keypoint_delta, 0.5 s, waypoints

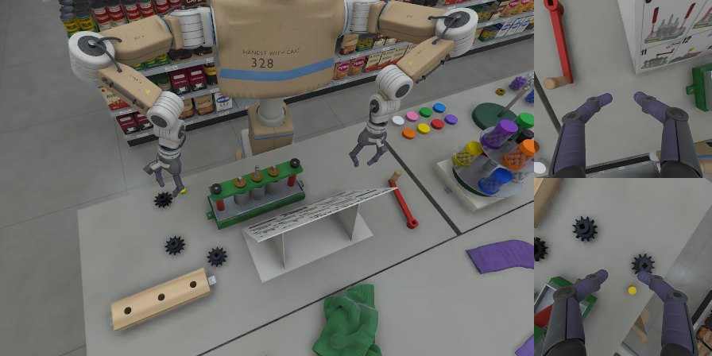R -298 811 475, -21 94 -27, -79 0 61, 43, tips 0 -30 146, 0 29 147. L 368 797 586, 3 98 -19, -99 0 -16, 31, tips 0 24 146, 0 -23 146. Base. Camera 944, 3 84 54, 100 -3 0

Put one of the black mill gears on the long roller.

R440561515527506517513506511t500499500i500501500 L499500500496500499505500501t500500500i500500500 B500500500
